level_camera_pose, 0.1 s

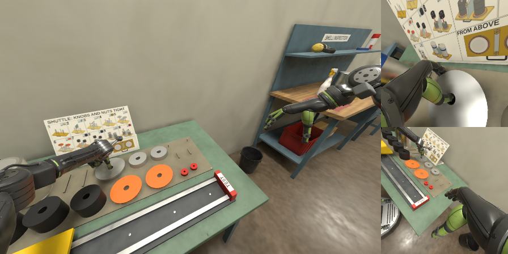R 336 274 360, -16 97 -17, -77 -1 64, 96, tips 15 -12 123, 21 105 124, 4 106 125, -13 107 122, -28 103 102. L -494 601 477, -3 100 2, 93 3 -36, 54, tips 15 -13 124, 24 -83 125, 6 -82 125, -10 -43 56, -22 -42 51. Base. Head 0 34. Camera 617, 0 57 82, 100 0 0
R584569340484597483423499564096t500500500i500500500m500500500r500500500l500500500 L376650369497600502593503464054t500500500i500500500m500500500r500500500l500500500 B500500500 E500500

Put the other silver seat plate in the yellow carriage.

Rt500499500i500500501r500501500l500499502 L376650369497600502593503464040t502463490i498521497m500521495 E501500
